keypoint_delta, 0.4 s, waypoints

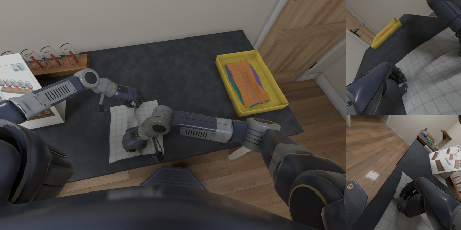R -144 637 155, -1 100 0, -98 -1 -20, 18, tips 15 31 125, 21 64 126, 4 63 125, -13 63 122, -27 65 109. L -184 638 353, 1 100 0, -98 1 -21, 4, tips 16 -44 120, 21 -58 123, 4 -67 124, -13 -63 121, -28 -65 110. Base. Head 6 64. Camera 653, 0 90 43, 100 0 0

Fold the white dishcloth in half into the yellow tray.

R500500500483501497517501504t501520494i499489497m500494498r500494500l500494500 L497501500503499500495500499t500495498i500504499m500505499r500503500l500503500 B500500500 E500500
